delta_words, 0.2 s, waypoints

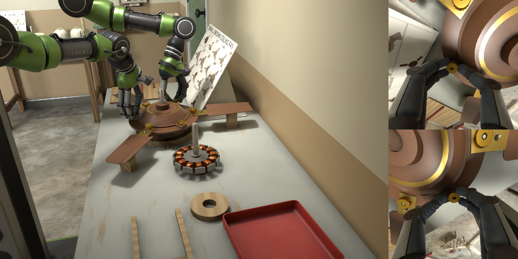R -216 437 1007, -3 100 -6, -37 -6 -93, 19, tips 0 -21 145, 12 14 146, -12 16 147. L -85 439 1113, 4 100 4, -75 6 -65, 14, tips 0 16 144, 12 -15 146, -12 -15 146. Base. Camera 526, -2 45 89, 100 4 0

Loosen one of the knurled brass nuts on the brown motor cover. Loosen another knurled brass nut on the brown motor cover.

R left 1 down 2 away 1 ccw 17 close 19t500523490i500484493m500480491 L right 1 down 1 near 1 ccw 45 close 14t500492497i500506498m500508497 B500500500
